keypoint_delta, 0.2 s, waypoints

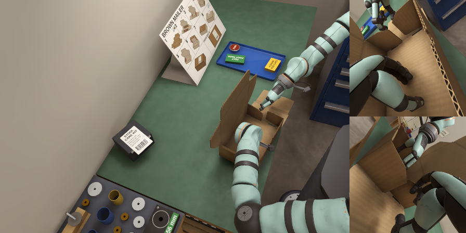R 243 956 701, -38 93 -2, -70 -30 -64, 29, tips 13 11 90, 13 67 91, 5 37 62. L 160 978 546, -2 99 -11, -21 -12 -97, 36, tips 13 -15 105, 18 -64 105, 3 -64 105. Base. Camera 996, -11 81 58, 99 13 0

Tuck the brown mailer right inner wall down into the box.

R519482531504502497498498492t500500501i500500499m500500500 L500510501497497489499501499t500500500i501489501m500499500 B500500500
